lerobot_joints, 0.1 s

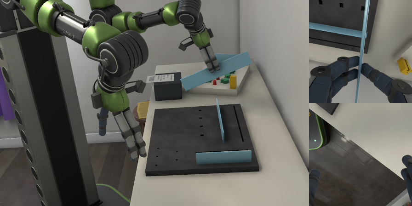R joints -8 58 18 6 -115 9, 665 -124 214, 0 0 -100, 100 0 0, 126, tips 0 -75 146, 12 74 147, -12 74 147. L joints 21 -3 107 -37 -101 -63, 439 431 173, 33 16 -93, -73 66 -14, 0, tips 0 7 144, 12 -8 146, -12 -8 146. Torso joints 785. Base. Camera 1334 -499 656, -73 53 -42, 63 77 -11
{"right_j1.pos": -8.4, "right_j2.pos": 58.1, "right_j3.pos": 17.5, "right_j4.pos": 6.0, "right_j5.pos": -115.2, "right_j6.pos": 9.0, "right_grip.pos": 100, "right_thumb_x.pos": 0.0, "right_thumb_y.pos": -74.8, "right_thumb_z.pos": 145.6, "right_index_x.pos": 11.5, "right_index_y.pos": 73.6, "right_index_z.pos": 146.7, "right_middle_x.pos": -11.5, "right_middle_y.pos": 73.6, "right_middle_z.pos": 146.7, "left_j1.pos": 20.7, "left_j2.pos": -3.2, "left_j3.pos": 106.6, "left_j4.pos": -37.1, "left_j5.pos": -101.4, "left_j6.pos": -62.6, "left_grip.pos": 0, "left_thumb_x.pos": 0.0, "left_thumb_y.pos": 7.0, "left_thumb_z.pos": 144.0, "left_index_x.pos": 11.5, "left_index_y.pos": -7.6, "left_index_z.pos": 145.8, "left_middle_x.pos": -11.5, "left_middle_y.pos": -7.9, "left_middle_z.pos": 145.7, "t1.pos": 784.8, "forward.pos": 0.0, "left.pos": 0.0, "turn_left.pos": 0.0}

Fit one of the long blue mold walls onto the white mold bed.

{"right_j1.pos": -8.4, "right_j2.pos": 58.1, "right_j3.pos": 17.5, "right_j4.pos": 5.9, "right_j5.pos": -115.2, "right_j6.pos": 9.0, "right_grip.pos": 100, "right_thumb_x.pos": 0.0, "right_thumb_y.pos": -74.8, "right_thumb_z.pos": 145.6, "right_index_x.pos": 11.5, "right_index_y.pos": 73.6, "right_index_z.pos": 146.7, "right_middle_x.pos": -11.5, "right_middle_y.pos": 73.6, "right_middle_z.pos": 146.7, "left_j1.pos": 24.1, "left_j2.pos": -8.2, "left_j3.pos": 111.8, "left_j4.pos": -30.8, "left_j5.pos": -105.6, "left_j6.pos": -45.5, "left_grip.pos": 0, "left_thumb_x.pos": 0.0, "left_thumb_y.pos": -14.1, "left_thumb_z.pos": 132.0, "left_index_x.pos": 11.5, "left_index_y.pos": 12.2, "left_index_z.pos": 135.0, "left_middle_x.pos": -11.5, "left_middle_y.pos": 11.0, "left_middle_z.pos": 135.8, "t1.pos": 784.8, "forward.pos": 0.0, "left.pos": 0.0, "turn_left.pos": 0.0}
